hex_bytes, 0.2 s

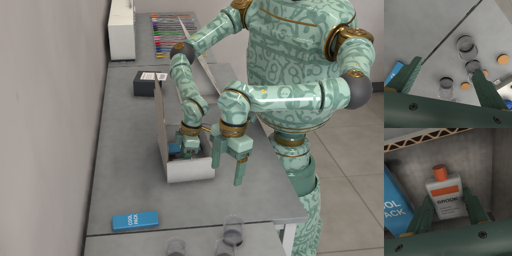R -22 835 1168, -17 98 -3, 19 0 -98, 45. L 94 666 888, -7 100 -4, 59 1 -80, 80. Base. Camera 856, 0 51 86, 100 -1 0

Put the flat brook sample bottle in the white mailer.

80180582B7FB7EB7E47CD800800800800800800462800800800
